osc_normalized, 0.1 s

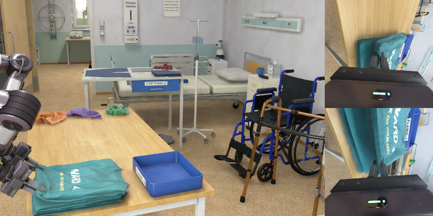R 386 -103 915, 77 -3 -64, 64 -2 77, 8. L 393 86 916, 77 -3 -64, 64 -2 77, 7. Base. Camera 353 -1294 1530, 37 89 -27, 93 -38 0

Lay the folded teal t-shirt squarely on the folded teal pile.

[-0.016, 0.000, -0.014, 0.000, 0.000, 0.000, 0.90, -0.007, 0.003, -0.009, 0.000, 0.000, 0.000, 0.90, 0.000, 0.000, 0.000]
